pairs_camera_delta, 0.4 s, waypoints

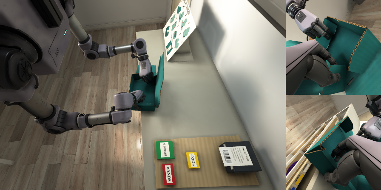R -19 56 826, 42 57 71, 1 -79 62, 39, tips 16 19 124, 23 73 125, 5 73 125, -11 40 66, -27 37 59. L 42 -94 911, 48 57 67, 22 -81 54, 4, tips 15 -30 125, 21 -55 126, 5 -43 74, -11 -40 66, -27 -37 59. Base. Camera 1559, -8 -55 -83

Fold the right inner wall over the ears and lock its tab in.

R: position x=+0 y=+0 z=+0 rotation rx=+0.0 ry=-0.1 rz=+0.0 grip=-14 thumb thumb_x=-1 thumb_y=+3 thumb_z=+0 index index_x=+0 index_y=+0 index_z=+1 middle middle_x=+0 middle_y=+1 middle_z=+0 ring ring_x=+0 ring_y=+0 ring_z=-1 little little_x=+0 little_y=+0 little_z=+0 | L: position x=+12 y=+8 z=-4 rotation rx=+1.2 ry=+4.6 rz=+5.0 grip=-4 thumb thumb_x=+1 thumb_y=-14 thumb_z=-4 index index_x=-1 index_y=+12 index_z=-5 middle middle_x=+0 middle_y=+0 middle_z=-2 ring ring_x=+0 ring_y=+0 ring_z=-2 little little_x=+0 little_y=+0 little_z=-2 | base forward=+0 left=+0 turn_left=+0.0
